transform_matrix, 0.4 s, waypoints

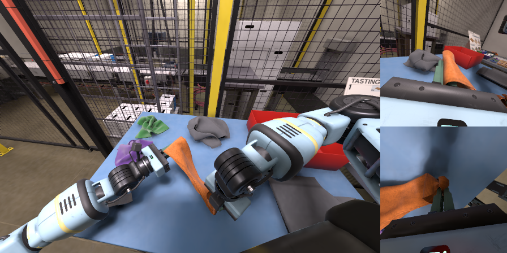R 314 -145 71, 2 1 -100, -92 -40 -2, 4. L 526 -56 145, 43 -90 5, -90 -43 -1, 4. Base. Head -14 40. Camera 197 -21 517, 74 -19 -65, -25 -97 0
right matrix: 0.396 -0.918 0.020 0.314 -0.918 -0.396 0.012 -0.145 -0.003 -0.023 -1.000 0.071; gripper: 0.004
left matrix: -0.028 -0.905 0.426 0.526 0.043 -0.426 -0.904 -0.056 0.999 -0.007 0.050 0.145; gripper: 0.004
base: 0.000 0.000 0.000
head: -0.249 0.702

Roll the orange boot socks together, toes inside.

right matrix: 0.395 -0.916 0.073 0.355 -0.919 -0.393 0.039 -0.132 -0.007 -0.082 -0.997 0.045; gripper: 0.002
left matrix: -0.027 -0.904 0.426 0.527 0.043 -0.427 -0.903 -0.056 0.999 -0.006 0.051 0.145; gripper: 0.000
